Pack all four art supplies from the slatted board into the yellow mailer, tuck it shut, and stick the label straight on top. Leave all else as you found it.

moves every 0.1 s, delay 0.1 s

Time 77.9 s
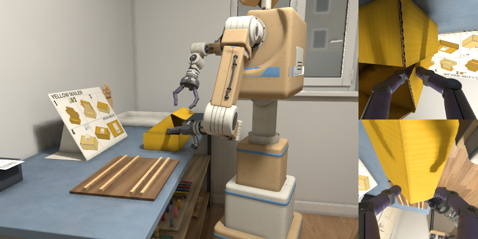C511 R502546578473585455595518475055t500464646i500536647e559475647 L487568549425519563436500423000t500503645i500489647e529539457

R497514494
R497513496
R499508498
hold
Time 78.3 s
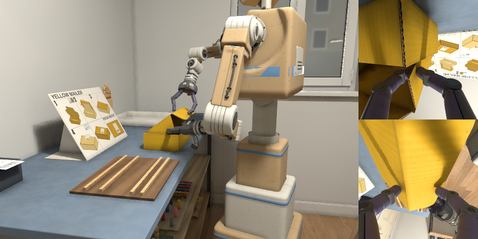C511 R501552576473585455595518475055t500464646i500536646e558478645 L487568549424519563436500423000t500503645i500489647e529539457

hold
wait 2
R500499500
hold
hold
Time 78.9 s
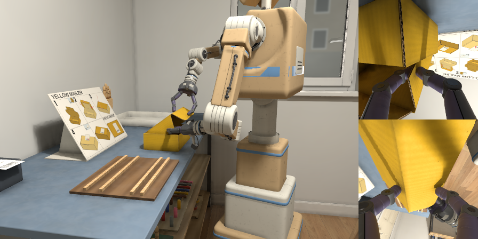C511 R501552576472585455595518475056t500464646i500536646e557478645 L487568549424519563436500423000t500503645i500489647e529539457

hold
Lt500496498i500514493
L502499499t500499500i500501500
Lt500502500i500498500
L504499499t500505500i500496499
L511498497t500515500i500491499e510503496
Ri500499500 L519497493t500516501i500489499e518503492
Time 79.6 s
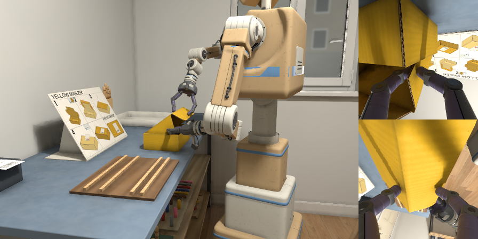C511 R501552576472585455595518475056t500464646i500536646e557478645 L488569549425519563436500423003t500505645i500486647e529539457

L525495484500502501500t500512501i500493500
L525492474500505501500i500499500
L512490462500510500500i500503500
L496488457499514498500
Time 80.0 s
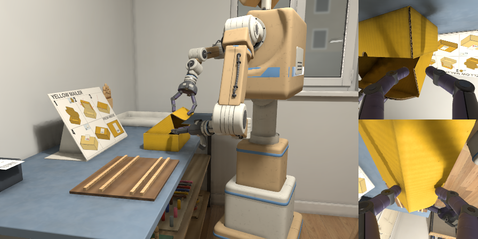C511 R501552576472585455595518475055t500463646i500536646e558479645 L497567543427519565434499425027t500520646i500477647e534537449

L483487469495517496500
L479488488492518494500
R502501503502500506500 L481490499492514494500
R503503505503500512500 L487493501494510496500
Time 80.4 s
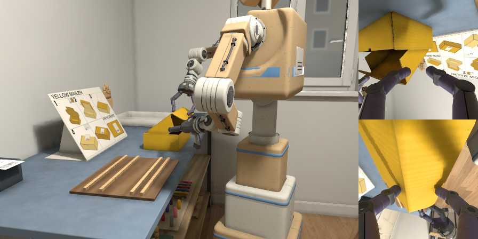C511 R500552576472585456595519475056t500463646i500536646e558479646 L491563531446529579417500444024t500521646i500480646e515513431

R502506506504501517500 L495495501497505498500
R499509505504501518500
R495512505504500513500
R491515504502500507500i500500501 L500499501500501500500
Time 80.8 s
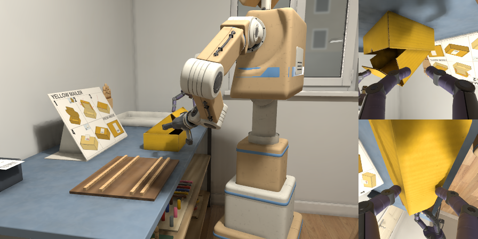C511 R500555578453579460588541477056t500463646i500536646e562485650 L489562531452534581414500449024t500521646i500480646e512508430

R491518503
R494519502
R499519501501500502500i500499500
R503517501501500504500i500498500 L502498500
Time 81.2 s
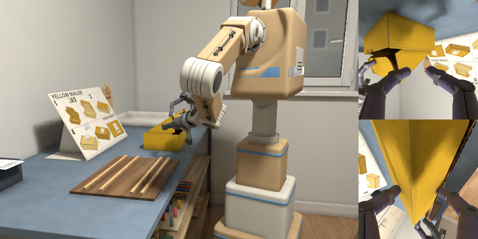C511 R496561579450578461587544477058t500463646i500538647e562489649 L488562531453534581414500450024t500521646i500480646e512508430

R504510500
R502504501500501502500t500504500i500493499
Rt500507499i500489498
hold
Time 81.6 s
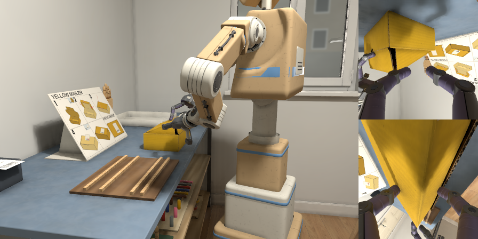C511 R497566579447576462585548478060t500462646i500539647e563493649 L489562531453534581414500450024t500521646i500480646e512508430

hold
Ri500492499
hold
R502500501500500499500t500504499i500494499
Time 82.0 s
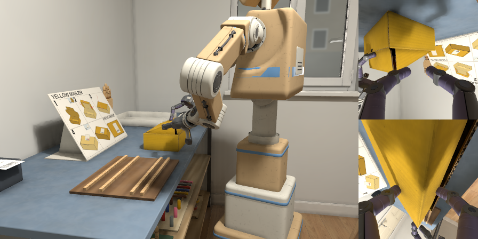C511 R497566579447576462585548477056t500464646i500537646e564493649 L489562531453534581414500450024t500521646i500480646e512508430

R506500499501500496500t500502500i500498500e493491495
R510501497503501492500t500499500i500501500e489489490
R512505496503502491500i500502500
R510508496502502493500t500501500
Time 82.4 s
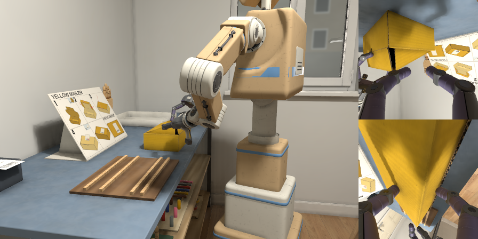C511 R499566578451580464587543478059t500460646i500537647e562491648 L488561531453534581414500450024t500521646i500480646e512508430

R507513498i500501500
R504514499500500498500
R502512500t500505500
R502510500
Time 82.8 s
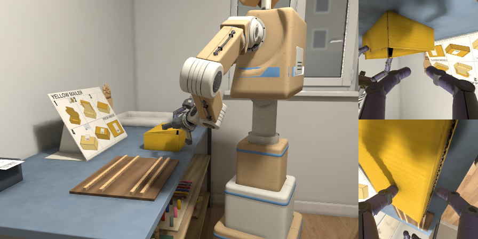C511 R501572578455583466589539477062t500459646i500538646e560493645 L489562531453534581414500450024t500521646i500480646e512508430

R502508500t500505499
R501507500t500505499
R501504500t500506499
hold
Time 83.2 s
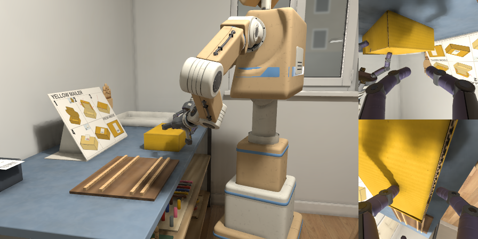C511 R501575578455582466589539477060t500461645i500538646e561495645 L489562531453534581414500450024t500521646i500480646e512508430

hold
R506491501t500506500 L495497494497500503500t500511500i500489500
R510480502 L488496487494499507500t500519500i500481500
R510469507498502500500t500501500 L480494479490499511500
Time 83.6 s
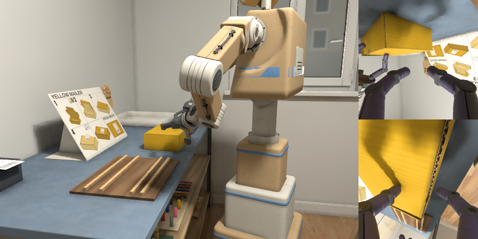C511 R502572578455583466589539477055t500466645i500538646e561493646 L486561529451535580414494449041t500530646i500472647e512506429

R511464514495504500500t500497500 L474492473487499514500
R508467527487507500500t500496500 L466490466484499518500
R504475538479510500500t500497501 L461490461482499520500
R501480547474511500500 L458489458481499522500
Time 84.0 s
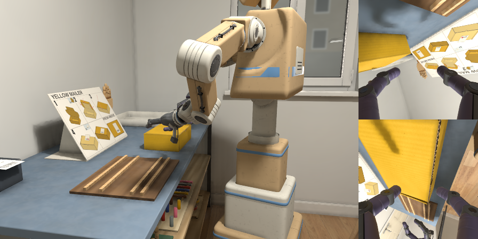C511 R505559587451576458586534462059t500462646i500538646e572490659 L472558515441539571419464453061t500539646i500462646e510494425

R499481550473512500500 L457489457480499523500
R499482549473512501500e548507525 L458490457480498522500
R499482547473512501500 L457490456480498522500
R500484542476510501500 L458490457481498522500
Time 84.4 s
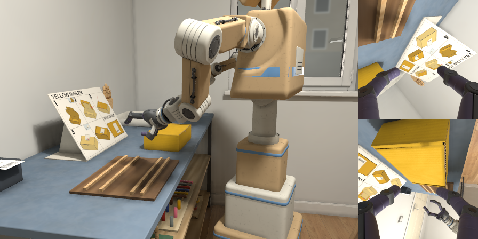C511 R504552606443557441578515439059t500462646i500538646e592493671 L454555497429537560437429468061t500540646i500462646e509485422

R500486537480509501500 L458490458481499522500
R500490527485507501500 L460491460481498521500
R500494517490504501500 L465491464483498519500
R501497509495502500500 L471493469486498516500
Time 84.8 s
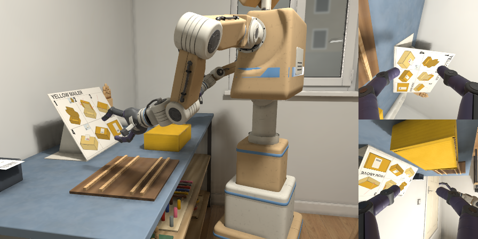C511 R504547617437544437571502430059t500462646i500538646e600495673 L438551481419529551459410487062t500540646i500462646e509483422

L479495477490499512500
L486496485493499508500
L493497492496499504500
L498497497498499502500
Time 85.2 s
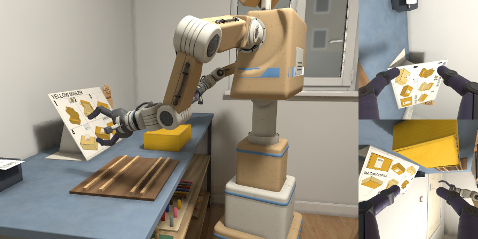C511 R504547619436543436571500429059t500462646i500538646e601495673 L429550472415523547474404500062t500540646i500462646e509485423

hold
hold
hold
B499502499
B496507495
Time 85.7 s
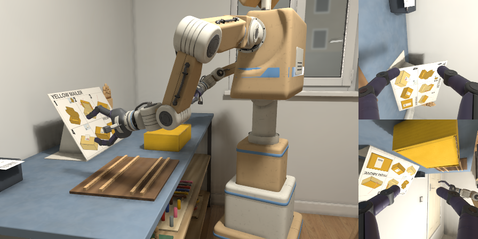C511 R504547619436543436571500429059t500462646i500538646e601495672 L429549472414523546474403500062t500540646i500462646e509485423

B492514490
L501499498 B488522485
B483529480
R500498498 B479536475
